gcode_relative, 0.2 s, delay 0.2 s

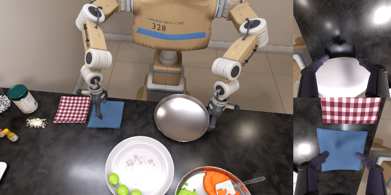R 517 -286 46, 0 0 -100, -100 -5 0, 70, tips 0 -43 146, 0 43 147. L 515 207 29, 4 -3 -100, 100 -8 5, 70, tips 0 44 146, 0 -43 147. Camera 1024 -19 867, -58 -7 -81, -11 99 0

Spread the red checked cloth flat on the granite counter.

T1 G91 G1 X0.1 Y-0.4 Z-0.1 A0.0 B0.0 C0.0 S69.8
T2 G91 G1 X-2.1 Y-28.8 Z0.1 A-1.5 B0.3 C0.3 S69.1
